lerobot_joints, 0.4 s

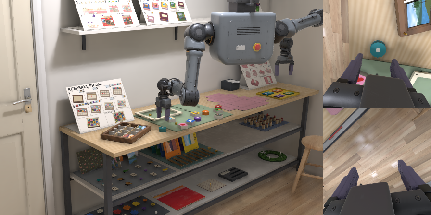R joints -36 106 15 102 -66 9 111, 389 -533 304, 0 0 -100, 0 -100 0, 94. L joints -17 9 -1 111 66 -99 54, 291 347 92, 0 0 -100, 90 43 0, 66. Torso joints 669. Base. Camera -2162 1073 908, 92 -27 -28, -28 -96 1
{"right_j1.pos": -36.0, "right_j2.pos": 106.4, "right_j3.pos": 15.5, "right_j4.pos": 101.8, "right_j5.pos": -66.3, "right_j6.pos": 8.6, "right_j7.pos": 110.9, "right_grip.pos": 100, "left_j1.pos": -17.4, "left_j2.pos": 8.5, "left_j3.pos": -1.1, "left_j4.pos": 111.2, "left_j5.pos": 65.5, "left_j6.pos": -98.6, "left_j7.pos": 54.1, "left_grip.pos": 70, "t1.pos": 669.0, "forward.pos": 0.0, "left.pos": 0.0, "turn_left.pos": 0.0}

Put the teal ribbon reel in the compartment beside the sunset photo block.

{"right_j1.pos": -36.0, "right_j2.pos": 106.4, "right_j3.pos": 15.5, "right_j4.pos": 101.7, "right_j5.pos": -66.3, "right_j6.pos": 8.6, "right_j7.pos": 110.8, "right_grip.pos": 100, "left_j1.pos": -17.2, "left_j2.pos": 7.5, "left_j3.pos": -0.5, "left_j4.pos": 110.5, "left_j5.pos": 65.5, "left_j6.pos": -97.8, "left_j7.pos": 53.2, "left_grip.pos": 70, "t1.pos": 668.9, "forward.pos": 0.0, "left.pos": 0.0, "turn_left.pos": 0.0}
